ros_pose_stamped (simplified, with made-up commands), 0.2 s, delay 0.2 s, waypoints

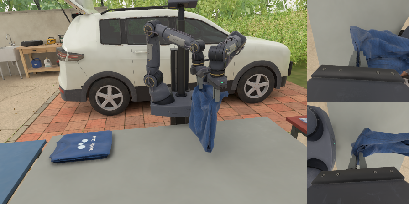R 330 65 348, 5 8 -100, 98 20 6, 8. L 524 105 346, -9 5 -99, -98 -21 8, 8. Base. Camera 1515 -183 747, -93 -2 -38, 0 100 -5
right_pose: {position: {x: 0.3302, y: 0.0646, z: 0.3479}, orientation: {x: -0.631, y: -0.775, z: -0.048, w: 0.008}}
right_gripper: {position: 0.0078}
left_pose: {position: {x: 0.5244, y: 0.1052, z: 0.3464}, orientation: {x: 0.775, y: -0.630, z: -0.051, w: 0.009}}
left_gripper: {position: 0.0080}
base: {forward: 0.0000, left: 0.0000, turn_left: 0.000}

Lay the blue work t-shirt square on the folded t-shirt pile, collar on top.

right_pose: {position: {x: 0.3296, y: 0.0633, z: 0.3484}, orientation: {x: -0.631, y: -0.774, z: -0.045, w: 0.003}}
right_gripper: {position: 0.0071}
left_pose: {position: {x: 0.5238, y: 0.1039, z: 0.3470}, orientation: {x: 0.775, y: -0.630, z: -0.051, w: 0.008}}
left_gripper: {position: 0.0068}
base: {forward: -0.0148, left: -0.1263, turn_left: -0.047}
